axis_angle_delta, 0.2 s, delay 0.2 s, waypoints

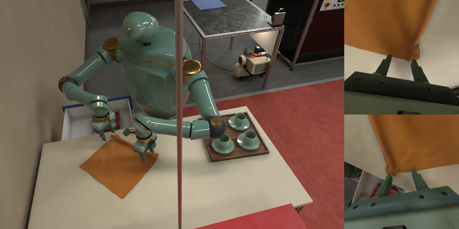R 447 -40 865, -1 -1 -100, 100 -2 -1, 53. L 452 205 865, -2 1 -100, -100 0 2, 53. Base. Camera 968 669 1774, -61 -38 -69, -51 86 -2

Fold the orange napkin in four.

right position: 4.7 -0.1 1.0; rotation: 0.48 -0.88 -0.06 0.8
left position: 4.7 -0.1 1.0; rotation: 0.26 -0.96 0.08 0.6
base: 0.0 0.0 0.1
